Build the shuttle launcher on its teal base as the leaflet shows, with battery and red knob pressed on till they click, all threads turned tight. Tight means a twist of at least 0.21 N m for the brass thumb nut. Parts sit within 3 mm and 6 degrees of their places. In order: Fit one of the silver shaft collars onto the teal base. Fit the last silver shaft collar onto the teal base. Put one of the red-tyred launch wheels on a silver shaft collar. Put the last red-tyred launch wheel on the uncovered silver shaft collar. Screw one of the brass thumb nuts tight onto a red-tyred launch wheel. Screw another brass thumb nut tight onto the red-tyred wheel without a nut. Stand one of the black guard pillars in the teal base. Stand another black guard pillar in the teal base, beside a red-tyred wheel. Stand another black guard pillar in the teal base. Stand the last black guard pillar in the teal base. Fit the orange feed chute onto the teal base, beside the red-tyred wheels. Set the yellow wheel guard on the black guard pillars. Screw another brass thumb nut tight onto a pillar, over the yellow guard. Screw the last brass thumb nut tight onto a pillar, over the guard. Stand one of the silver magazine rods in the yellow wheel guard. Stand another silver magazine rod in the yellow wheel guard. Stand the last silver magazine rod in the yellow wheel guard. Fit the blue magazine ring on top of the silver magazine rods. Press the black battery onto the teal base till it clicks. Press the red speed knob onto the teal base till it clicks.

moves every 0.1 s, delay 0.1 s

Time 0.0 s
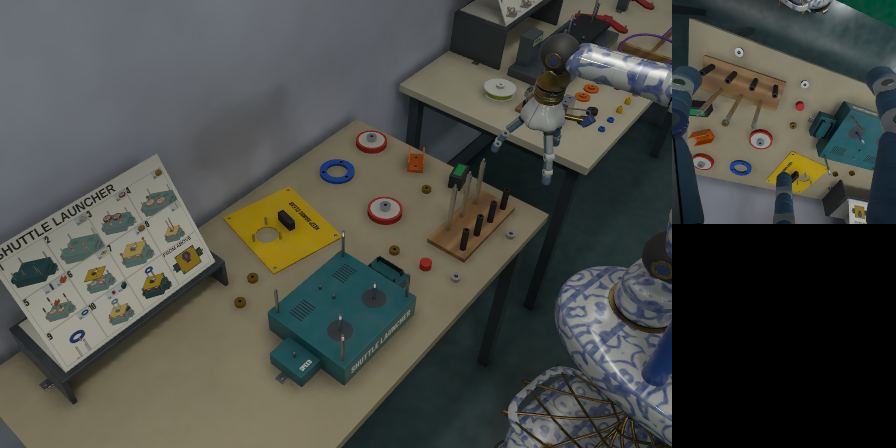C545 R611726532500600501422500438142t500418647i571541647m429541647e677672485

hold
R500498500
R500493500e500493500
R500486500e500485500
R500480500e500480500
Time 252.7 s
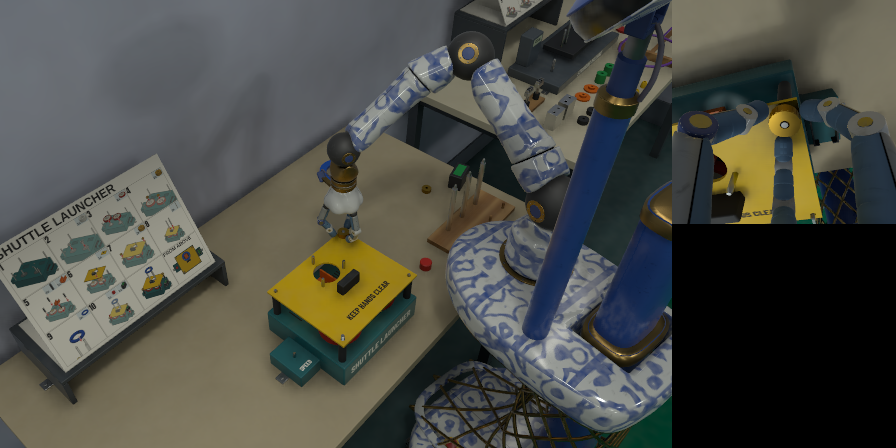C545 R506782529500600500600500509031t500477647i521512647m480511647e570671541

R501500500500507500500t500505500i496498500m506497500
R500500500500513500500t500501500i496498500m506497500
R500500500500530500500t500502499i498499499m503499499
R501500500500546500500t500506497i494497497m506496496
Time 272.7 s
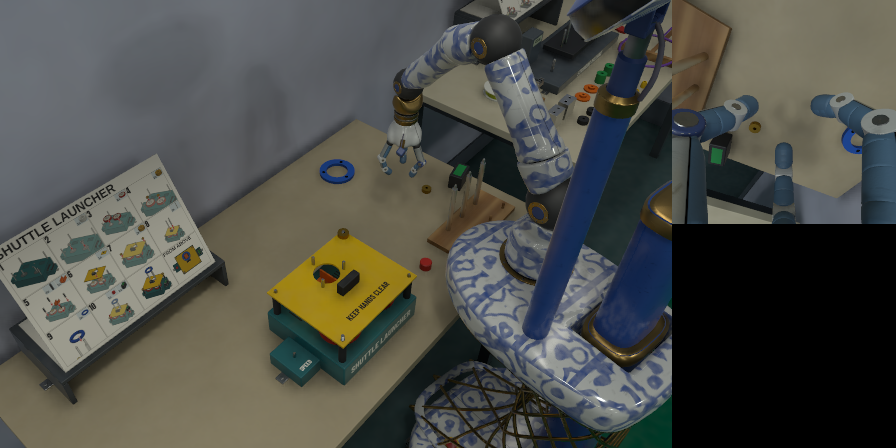C545 R547773582500600500422500563053t500466647i530517646m470517647e579656531

R534513545500486500500
R530525540501485500500
R525538533501485500500
R518546524501486500500
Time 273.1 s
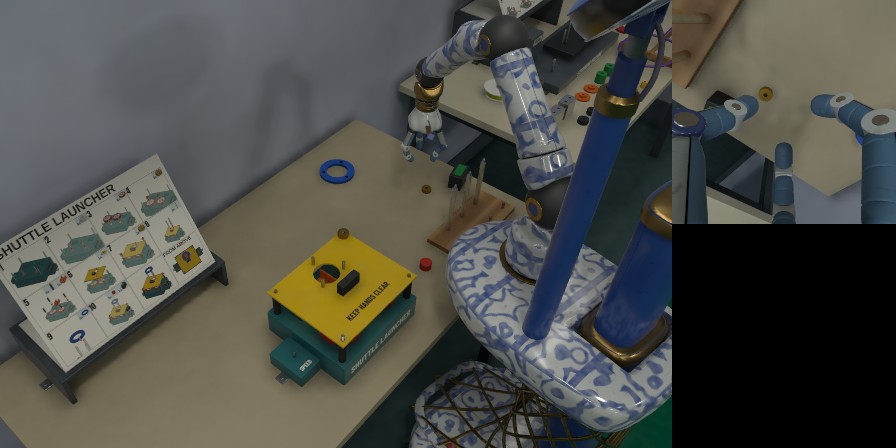C545 R562780602500600499410501544053t500466647i530517646m470517647e586664545

R513550517501487501500
R508546511501489501500
R506538508501492500500
R503529505501495500500
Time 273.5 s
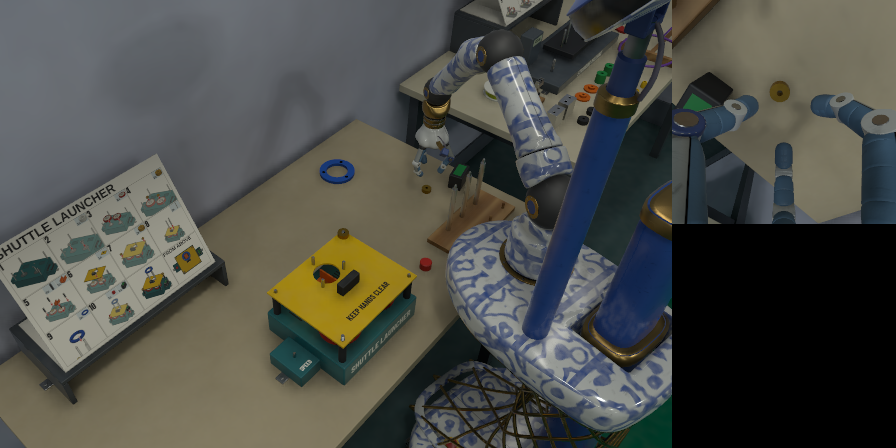C545 R569802611500600499403500524053t500466647i530517646m470517647e589683560

R501519502
R500510500501499500500
hold
hold
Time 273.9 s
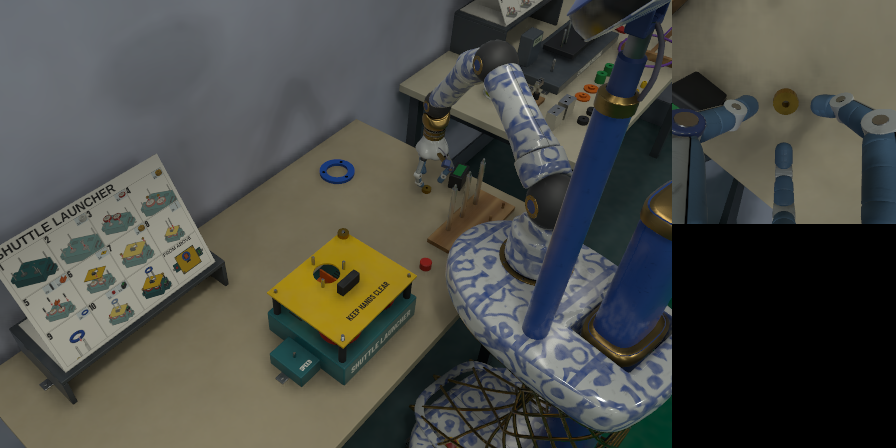C545 R570810612500600499402500520053t500466647i530517646m470517647e589686562

R500500500
hold
R500501500t500504500i498499501m504498500
R500505500t500505500i497498501m505497500
R500511500t500505500i496498501m505497500
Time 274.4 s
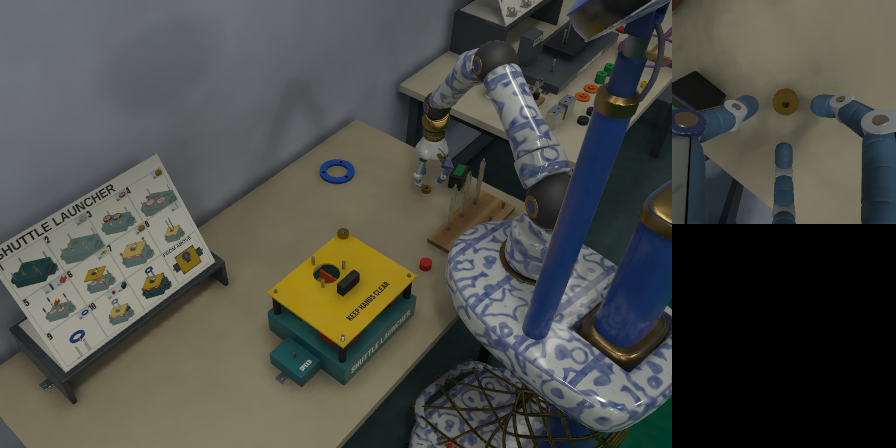C545 R570810612500600500402500520052t500467647i530517646m471517647e589687562

R500516500t500505500i495497500m505497500
R500517500t500505500i495497500m505497500
R500513500501500501500t500505500i495497500m505497500
R500508500t500505500i495497500m505497500
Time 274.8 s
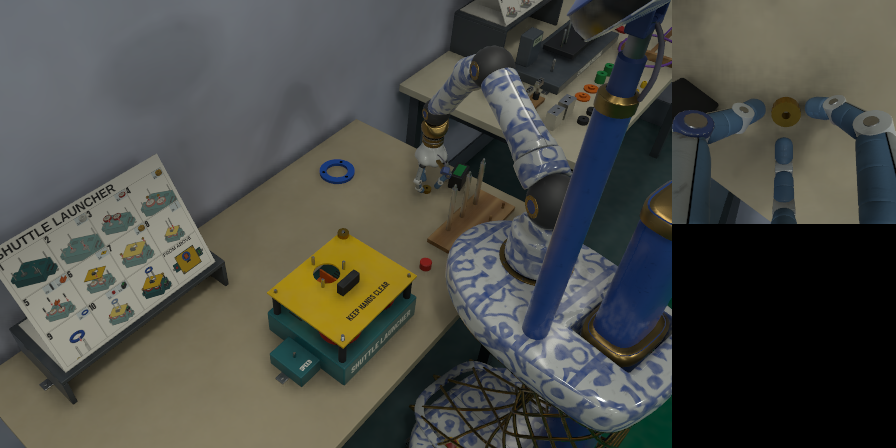C545 R570816612500600499402500520038t500474647i525514647m477513647e588691564

Rt500505500i495497500m505497500
Rt500505500i495497500m505497500
Rt500505500i495497500m506497500
Rt500501499i499499499m506497499
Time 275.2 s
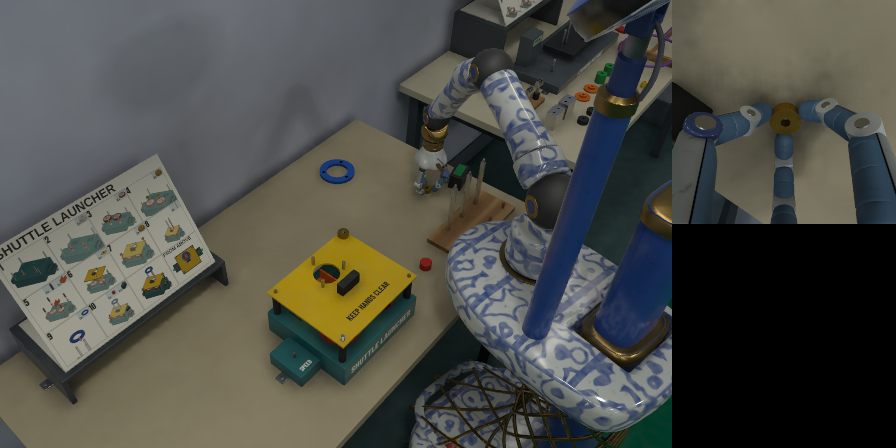C545 R570819612499600500402499520026t500480647i520511647m482510647e588693564

Rt500503498i495497497m505497497
Rt500507497i490494495m509495495
Rt500508497i488494495
hold
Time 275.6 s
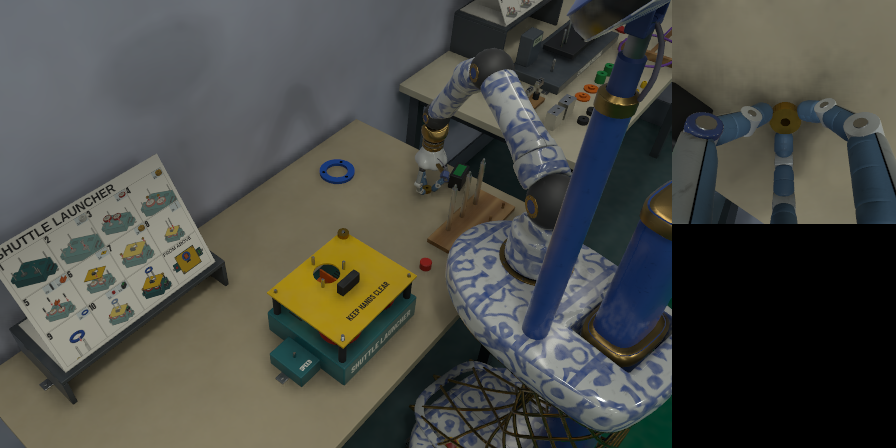C545 R570818612499600500402499520024t500480646i519511647m485509647e588693564

hold
R500491499500498500500i490494496
R499481497500494500500
R497473490500487500500
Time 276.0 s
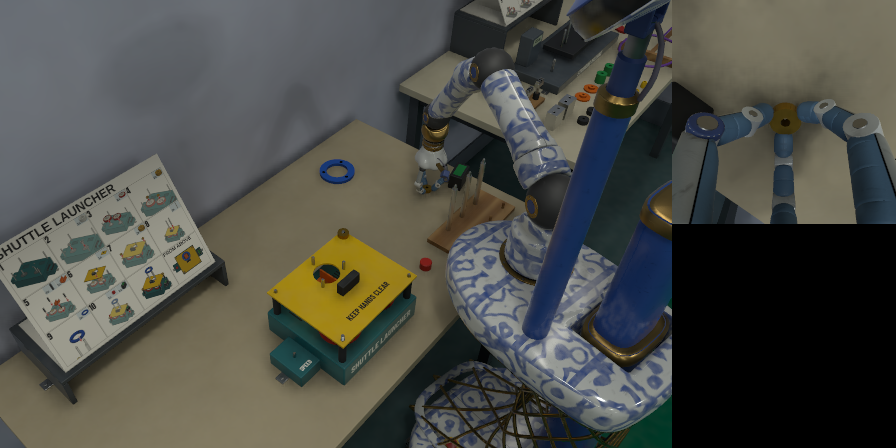C545 R570816612499600500402499518023t500481646i519511647m484508647e589689563

R494467484500480500500
R492463480500476500500i489493495m509496495
R492461478500474499500t500509496i488493494m510495494
R491460477499473499500t500510496i487492494m512494494
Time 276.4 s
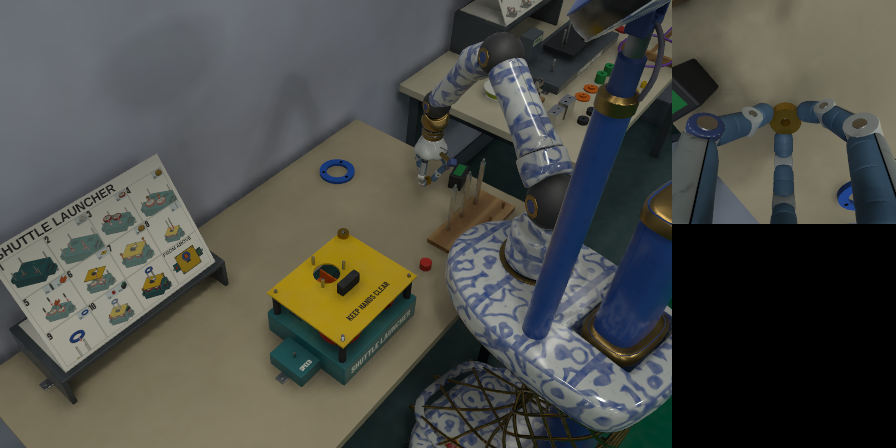C545 R567803606499600501400499491023t500481646i519511647m485508647e591678558

R491460476499473500500i486492493
R490463474499472500500e507470476
R489467472499472500500
R488471469499472500500
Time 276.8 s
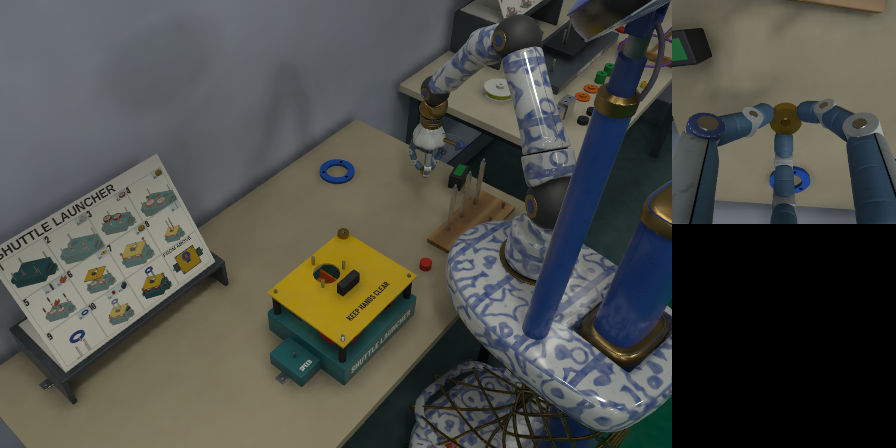C545 R563786595500600501413500451022t500481646i519511647m485508646e594664547

R487475466499471500500
R486480463499471500500
R485485461499471500500
R484490459500472500500
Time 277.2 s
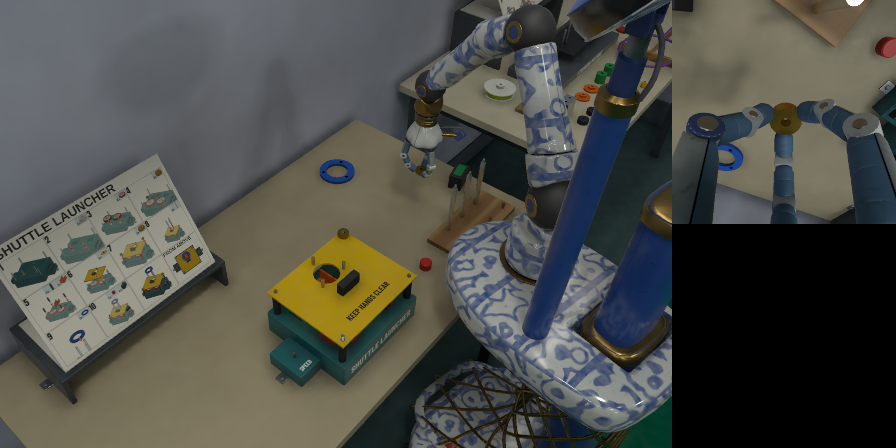C545 R557775580500600501443501418022t500481646i519511647m485508646e596654537

R484494457500472500500
R484497457499472499500
R483499458499473500500
R483500456499473500500
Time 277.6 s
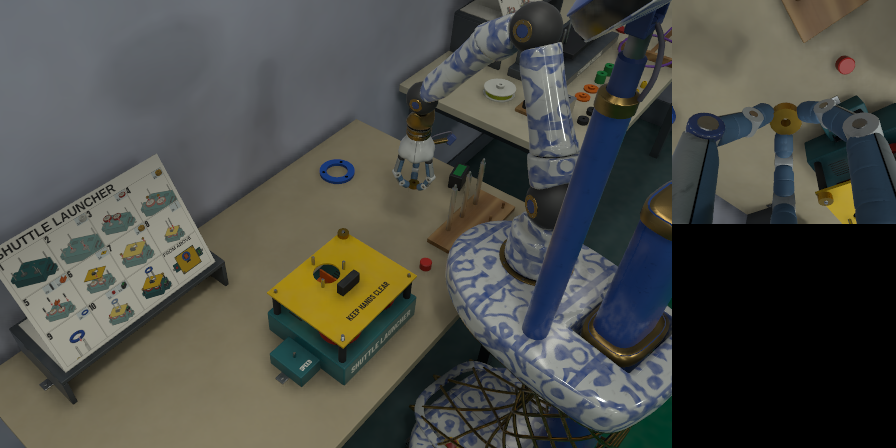C545 R550772561500600501483501402022t500481646i519511647m485508646e595649529

R484500456499473500500
R483500457499474500500
R483499457500474500500
R483499457500473500500
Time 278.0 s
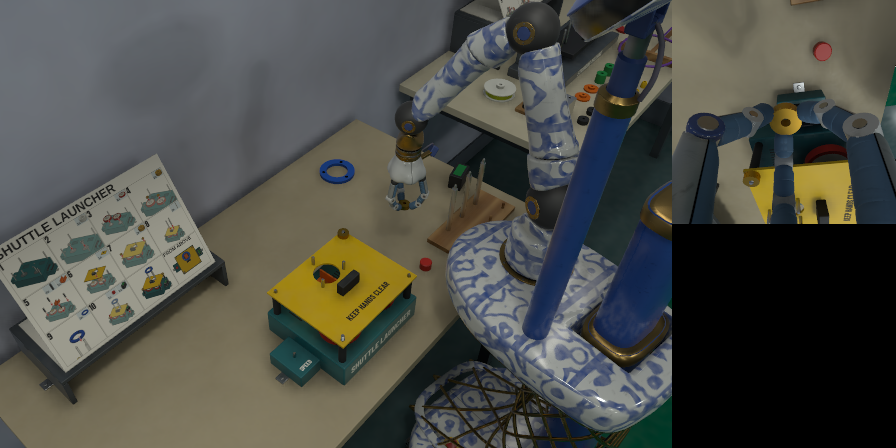C545 R542772541500600501525501403022t500481646i519511647m485508646e592647524

R484500456499473500500
R483500456499473500500
R483500456499473500500i487491493
R483500456499473500500
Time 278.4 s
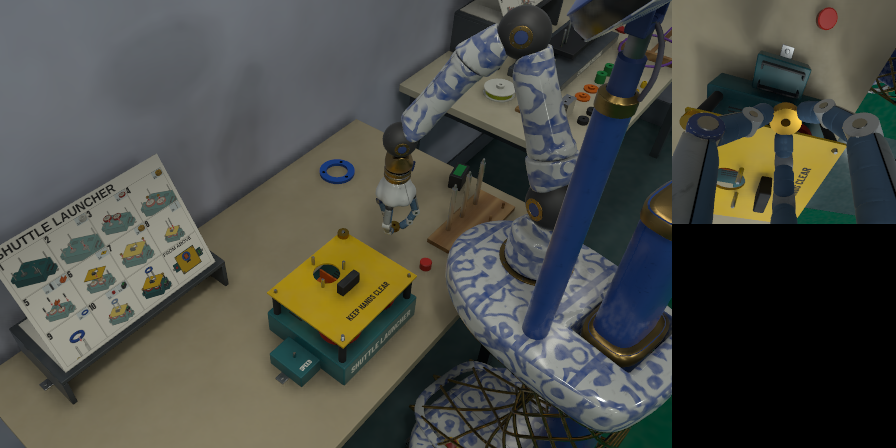C545 R533772519500600501566501425022t500481646i519511647m485508646e585647519

R484500457499474500500
R484500457499474500500
R483499457499473501500
R483499457499473501500
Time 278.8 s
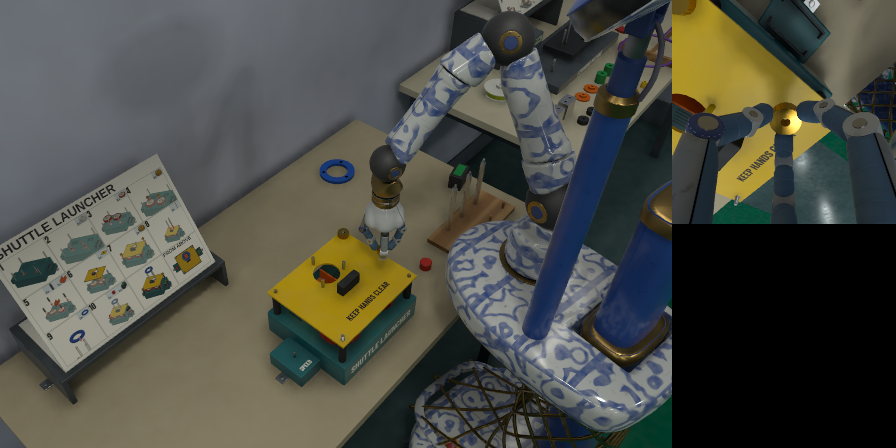C545 R527772502500600501588500453022t500481646i519510647m485508646e579649518

R483500456500473500500
R483500456500473500500
R483500456499473500500
R483500457499474500500
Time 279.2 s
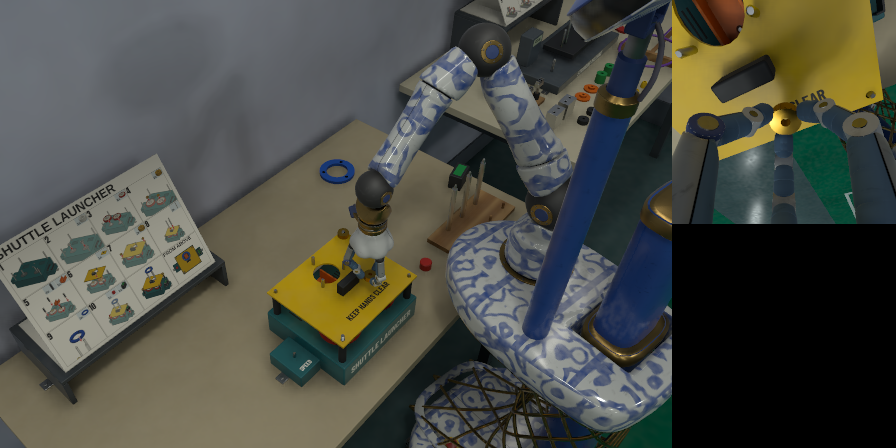C545 R519772482500600501600500494022t500481646i519510647m485508646e568654515

R483499457499474501500
R484499458499474501500
R486500461500476500500t501510495m510495495
R488501468500480500500
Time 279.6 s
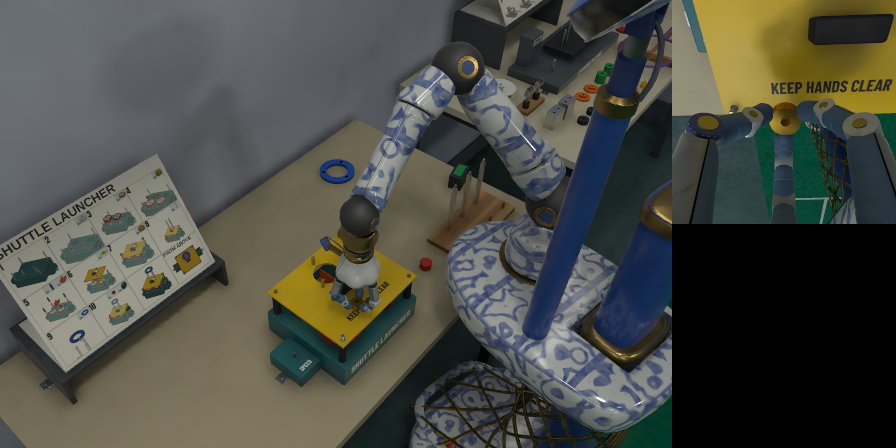C545 R511772461500600501592500539022t500481646i519510647m485508646e554663510

R490503475499485501500
R494506485499491501500
R498508493500495500500
R499505498
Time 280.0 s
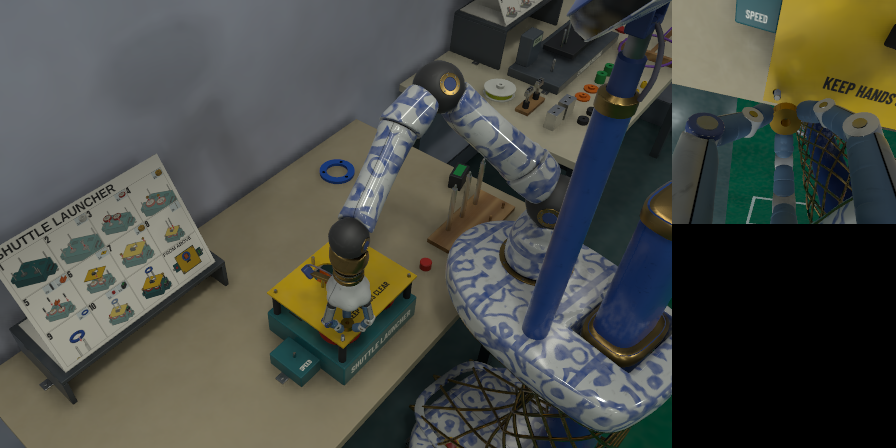C545 R507773452500600501583500556022t500481646i519510647m485509646e549667506

R500501500499500501500
hold
hold
R500500500
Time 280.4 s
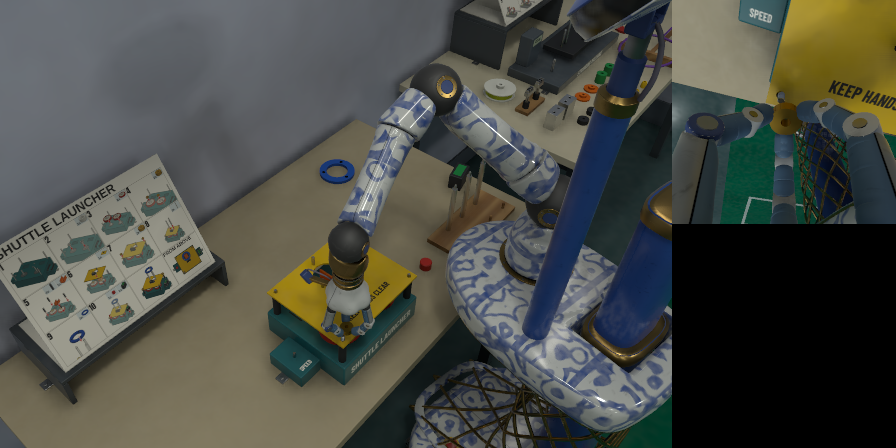C545 R507775451499600500582501557022t500481646i519510647m485509646e548668506

R499501500501500500500
R498503500
R497504499501500500500
R497503499501500501500
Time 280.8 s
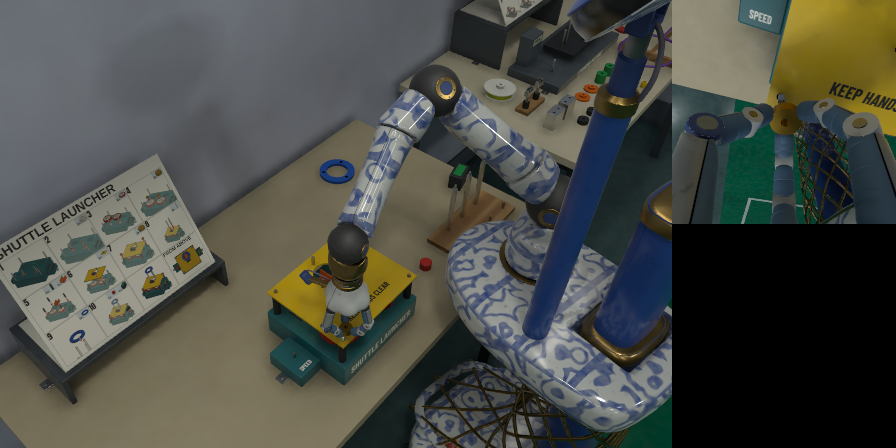C545 R506776451499600501582500557022t500481646i519510647m485509646e547669506

R498503499501500501500
R498504500501500501500
R499504500
R500504500
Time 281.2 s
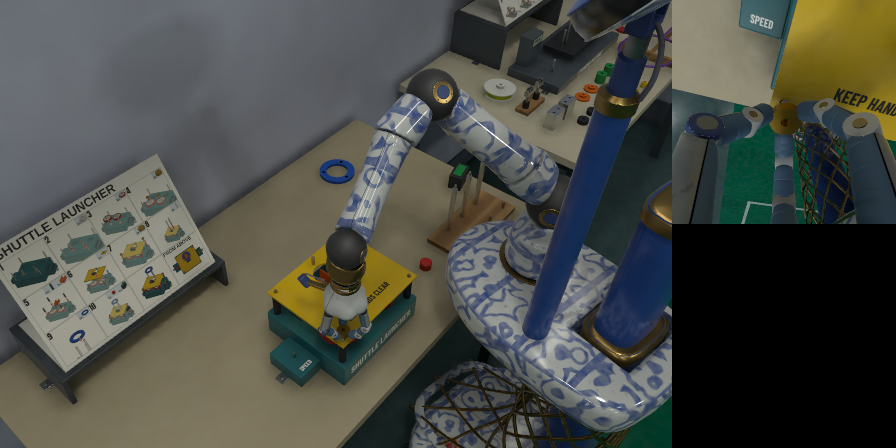C545 R505777451498600503582500557022t500481646i519510647m485509646e546670504

R500505500
R500505500
R500505500
R501505500
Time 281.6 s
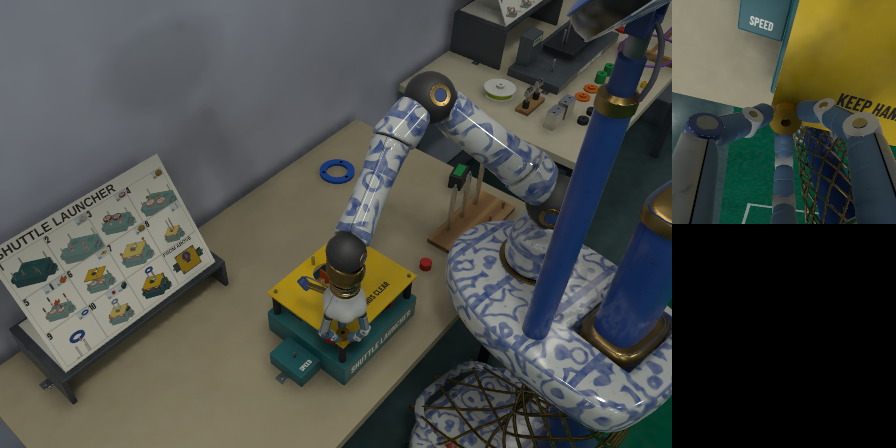C545 R505780451498600503582500557022t500481646i519510647m485509646e545671504

R500504500t501510496i485492493m509495496
R500503500
R500502500
R500500500
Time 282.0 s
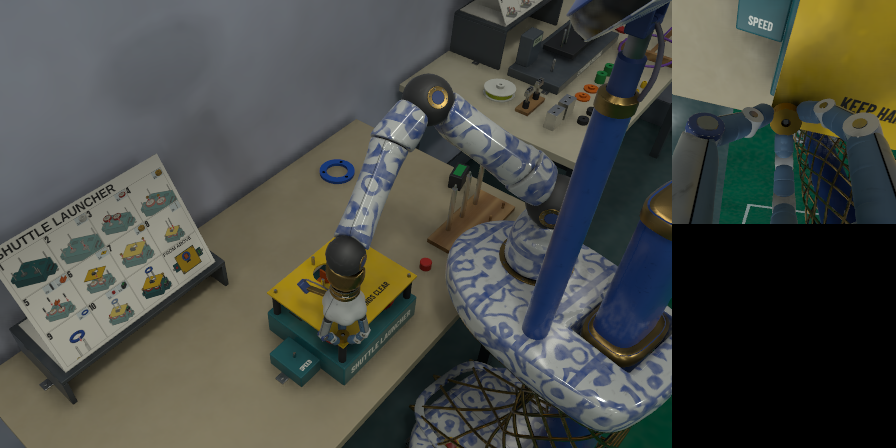C545 R505782451498600503582500557022t500482646i519511647m485509646e544672503

hold
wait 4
R500500500500502500500
R500500500500510500500
R500500500500521500500
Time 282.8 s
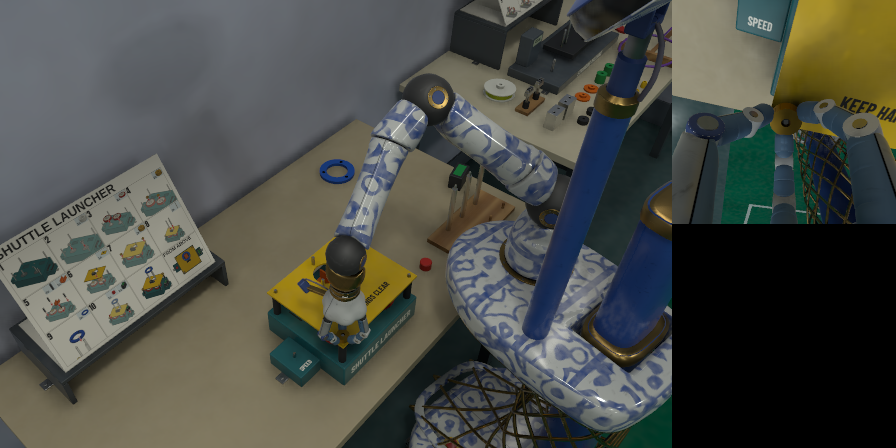C545 R505781451498600503584500554022t500482646i519511647m485509646e544672503

R500500500499536500500t501509496i487491493m508495496
R500500501499548500500
R500500501499554500500
R500501501499556500500
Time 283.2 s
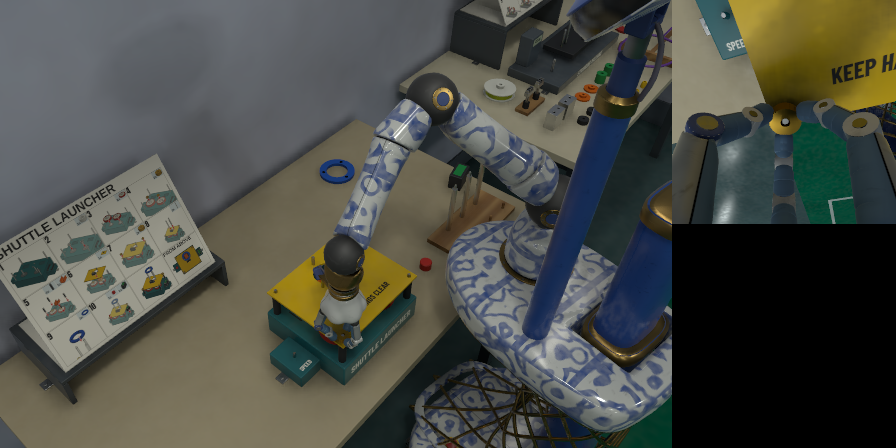C545 R505782451499600501599501486022t500481646i519510646m485508646e546668498

R501500501499556500500
R501500501499555500500t501509496i487493494m508496497
R501501501500554499500t501510496
R502500501500555499500t501510496
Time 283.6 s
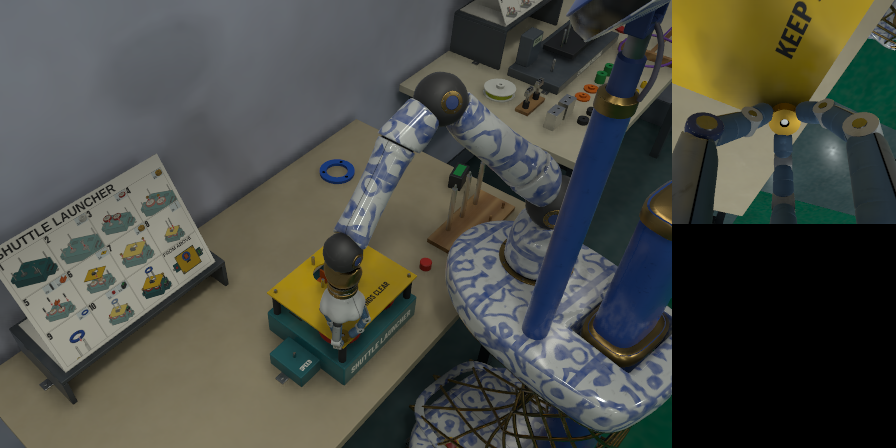C545 R504782451500600500554500416023t500481646i518510646m484508647e549664492

R502501500500555500500t501510496i488492494m509496496
R502501500500555500500
R502501499500556499500
R502501499501555499500
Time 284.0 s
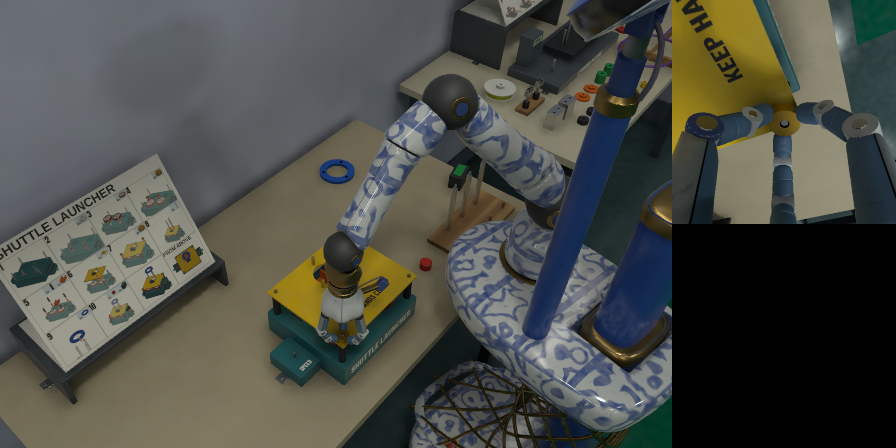C545 R504782452499600499483499401023t500481646i517510646m483508647e551661486

R502501499501555499500
R501501499500556500500
R501501499500555500500
R501501499500555500500
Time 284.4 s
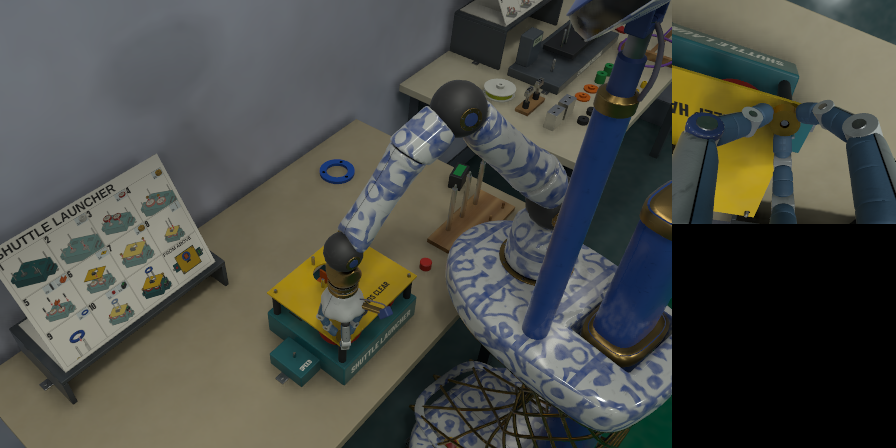C545 R505782452499600500409499458023t500481646i517510646m483508647e554659477

R501501499500555500500t501509496i490491494m511497495
R501501499501556500500
R500501498501555499500
R500501498500554500500
